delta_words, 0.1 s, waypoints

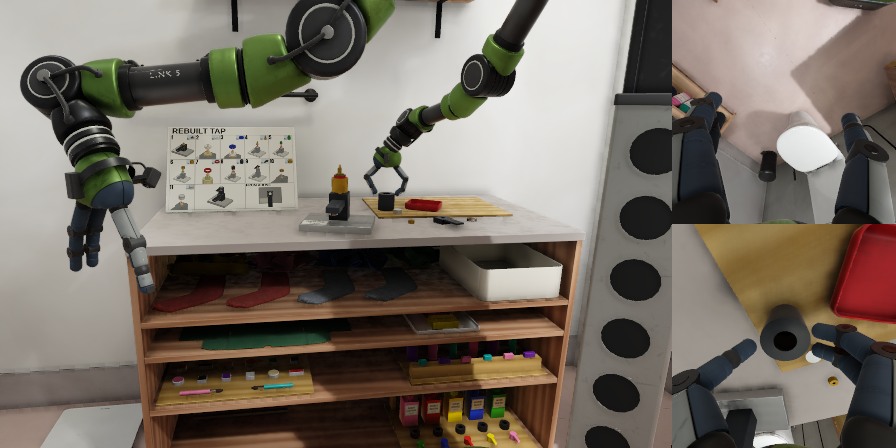R 167 281 1540, 0 100 0, 98 0 -19, 57, tips 0 -38 135, 12 36 137, -12 37 137. L -293 215 595, 0 100 0, 81 0 -58, 126, tips 0 75 145, 12 -74 147, -12 -74 147. Base. Camera 344, 0 24 97, 100 -1 0

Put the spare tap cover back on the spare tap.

R down 17 tipaway 0 close 1t500500500i500500500m500500500 L right 0 B500500500
